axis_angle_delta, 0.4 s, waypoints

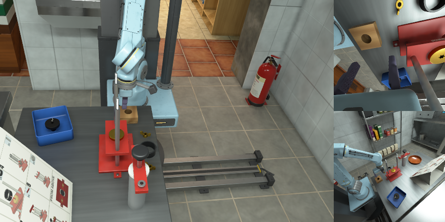R 365 -49 120, -1 -4 -100, 100 2 -1, 68. Camera 1186 -103 804, -74 19 -65, 16 98 11

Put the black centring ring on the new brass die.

position: 10.8 6.4 -1.1; rotation: -1.00 -0.02 0.00 26.3
